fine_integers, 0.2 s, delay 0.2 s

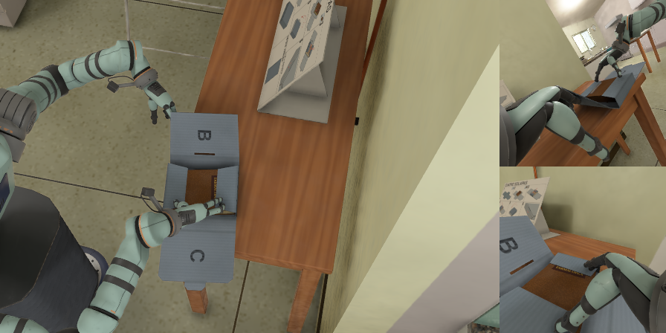R 557 205 843, -11 66 -74, 97 22 6, 81, tips 12 -16 100, 17 93 103, 3 95 102. L 421 386 864, 25 -41 -88, -87 30 -39, 60, tips 13 10 103, 13 -88 104, 5 -36 63. Base. Camera 820 -365 2205, -11 45 -89, 97 24 1
55668,20503,84336,-15505,-19956,-6619,8060,1242,-1630,10023,1736,9253,10280,345,9547,10193,42087,38599,86412,16831,-25142,7755,5992,1258,1046,10326,1269,-8789,10420,493,-3623,6266,0,0,0

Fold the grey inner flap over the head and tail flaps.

55727,20501,83485,-15628,-19877,-6524,8060,617,-1199,10106,1759,9383,10190,-451,8869,10327,48114,35810,89863,14472,-24628,8523,6112,1261,1053,10332,1311,-9037,10338,491,-3624,6276,-3,-2,3
